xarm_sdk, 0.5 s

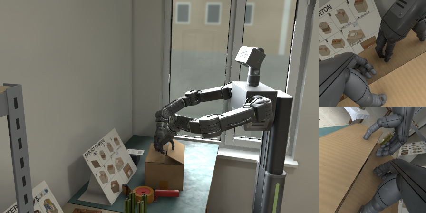R 551 -81 975, 1 1 -100, 20 98 1, 81, tips 13 -11 103, 18 89 104, 3 90 105, -10 90 102, -24 88 86. L 522 18 999, -26 -14 -95, -96 8 25, 42, tips 13 -9 103, 18 -63 105, 3 -64 105, -11 -64 102, -23 -66 91. Base. Camera 674 1674 1714, -6 -96 -26, -100 6 2
right.set_servo_cartesian([551.1, -80.9, 975.3, 179.2, 0.3, 168.3])
right.set_gripper_position(850)
right.move_thumb(12.9, -10.8, 103.1)
right.move_index(18.0, 88.8, 104.4)
right.move_middle(3.2, 90.1, 104.8)
right.move_ring(-10.3, 89.6, 102.3)
right.move_little(-23.6, 87.8, 85.8)
left.set_servo_cartesian([522.0, 17.6, 999.2, 165.0, -9.0, -92.4])
left.set_gripper_position(443)
left.move_thumb(13.5, -8.8, 103.3)
left.move_index(17.8, -63.2, 105.1)
left.move_middle(3.0, -63.6, 105.0)
left.move_ring(-10.9, -64.2, 102.4)
left.move_little(-23.2, -65.5, 91.4)
base.move(0.0, 0.0, 0.0)

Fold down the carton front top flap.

right.set_servo_cartesian([551.4, -81.1, 972.5, 179.9, 0.0, 168.6])
right.set_gripper_position(846)
right.move_thumb(13.2, -10.5, 103.4)
right.move_index(17.9, 88.8, 104.5)
right.move_middle(5.2, 88.1, 105.8)
right.move_little(-24.0, 88.3, 85.2)
left.set_servo_cartesian([531.5, 11.5, 974.0, 178.7, -1.0, -105.1])
left.set_gripper_position(312)
left.move_thumb(11.5, -21.7, 103.7)
left.move_index(17.7, -64.1, 105.8)
left.move_middle(3.4, -64.1, 105.4)
left.move_ring(-10.9, -63.8, 102.4)
left.move_little(-23.2, -65.6, 91.4)
